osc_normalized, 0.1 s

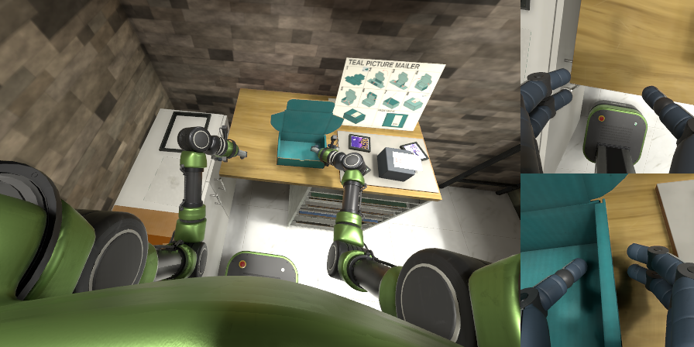R 670 -219 30, 77 0 -64, 0 -100 0, 40, tips 0 -29 145, 12 28 146, -12 28 146. L 503 178 135, 34 3 -94, 9 -100 0, 71, tips 0 45 145, 12 -44 146, -12 -43 146. Base. Camera 97 8 815, 45 6 -89, 13 -99 0

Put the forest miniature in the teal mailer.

[-0.030, -0.004, 0.088, 0.010, 0.041, -0.001, 0.22, 0.000, 0.000, 0.000, 0.000, 0.000, 0.000, 0.000, 0.000, 0.000, 0.000, 0.000, 0.000, 0.000, 0.000, 0.000, -0.13, 0.000, 0.000, 0.000, 0.000, 0.000, 0.000, 0.000, 0.000, 0.000, 0.000, 0.000, 0.000]
